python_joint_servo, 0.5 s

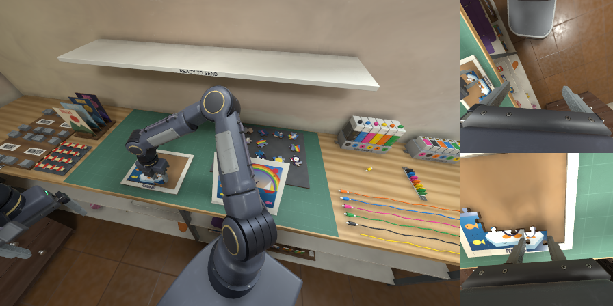R joints 24 46 38 93 -54 64 -78, 506 -205 42, 0 0 -100, -90 -43 0, 45. L joints -25 23 3 89 -19 79 33, 437 88 240, 0 0 -100, 0 100 0, 110. Torso joints 483. Base. Head -53 49. Camera 20 -63 674, 39 -53 -75, -80 -60 0
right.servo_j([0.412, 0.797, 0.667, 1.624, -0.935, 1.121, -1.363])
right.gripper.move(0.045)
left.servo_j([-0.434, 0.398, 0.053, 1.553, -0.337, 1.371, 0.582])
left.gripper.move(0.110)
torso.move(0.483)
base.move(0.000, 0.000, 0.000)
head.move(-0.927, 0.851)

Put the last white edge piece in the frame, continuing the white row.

right.servo_j([0.411, 0.811, 0.660, 1.619, -0.943, 1.110, -1.361])
right.gripper.move(0.035)
left.servo_j([-0.434, 0.399, 0.053, 1.552, -0.336, 1.371, 0.581])
base.move(0.000, 0.000, 0.001)
